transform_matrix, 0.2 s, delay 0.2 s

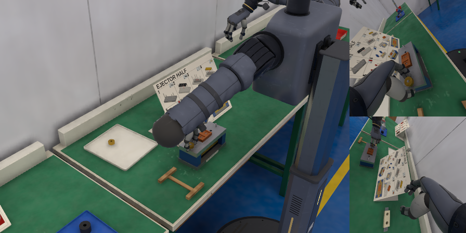R 469 -352 350, 0 1 -100, 49 87 1, 39, tips 15 20 124, 24 74 126, 6 74 125, -10 40 66, -22 39 60. L 320 186 105, -1 1 -100, -21 98 1, 35, tips 16 -22 124, 24 -71 125, 6 -73 125, -10 -40 61, -22 -40 56. Base. Camera -439 1203 1115, 53 -64 -57, -77 -64 0
right matrix: -0.872 0.489 0.002 0.469 0.489 0.872 0.014 -0.352 0.005 0.013 -1.000 0.350; gripper: 0.039; thumb: 0.015 0.020 0.124; index: 0.024 0.074 0.126; middle: 0.006 0.074 0.125; ring: -0.010 0.040 0.066; little: -0.022 0.039 0.060
left matrix: -0.978 -0.210 -0.007 0.320 -0.210 0.978 0.006 0.186 0.006 0.007 -1.000 0.105; gripper: 0.035; thumb: 0.016 -0.022 0.124; index: 0.024 -0.071 0.125; middle: 0.006 -0.073 0.125; ring: -0.010 -0.040 0.061; little: -0.022 -0.040 0.056
base: 0.000 0.000 0.000

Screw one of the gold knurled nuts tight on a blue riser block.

right matrix: -0.872 0.489 0.002 0.470 0.489 0.872 0.013 -0.352 0.005 0.012 -1.000 0.349; little: -0.021 0.039 0.060
left matrix: -0.975 -0.224 -0.003 0.321 -0.224 0.975 0.002 0.186 0.002 0.002 -1.000 0.106; gripper: 0.034; middle: 0.007 -0.071 0.125; ring: -0.010 -0.041 0.066; little: -0.022 -0.040 0.058
base: 0.000 0.000 -0.001
